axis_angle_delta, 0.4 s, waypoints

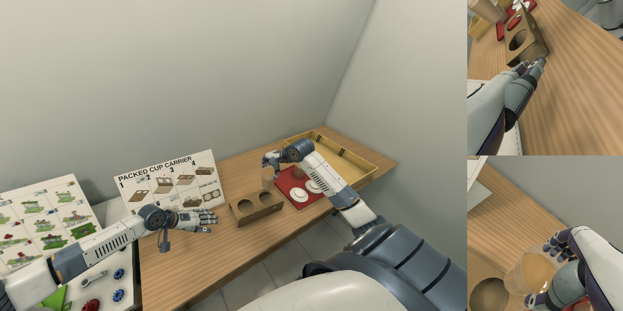R 496 -430 1070, 0 0 -100, 100 0 0, 71, tips 16 4 125, 21 90 125, 4 91 125, -12 86 121, -28 88 109. L 458 -28 925, 0 0 -100, 3 100 0, 30, tips 55 -104 75, 27 -143 97, 4 -153 102, -18 -145 98, -40 -123 85. Base. Camera 125 -40 1605, 67 -36 -65, -47 -88 0

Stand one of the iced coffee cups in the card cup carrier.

right position: -3.1 14.5 -1.4; rotation: 0.81 0.41 0.42 0.3; gripper: 5.7; thumb: 0.1 1.2 0.0; index: 0.0 -1.1 0.0; middle: 0.0 -0.2 0.0; ring: 0.0 -0.1 0.0; little: 0.0 0.0 0.0
left position: 0.0 0.0 0.0; rotation: -0.56 -0.82 -0.05 0.1; gripper: 2.9; thumb: 0.1 0.0 0.1; index: 0.0 0.0 0.0; middle: 0.0 0.0 0.0; ring: 0.0 0.0 0.0; little: 0.0 0.0 0.0
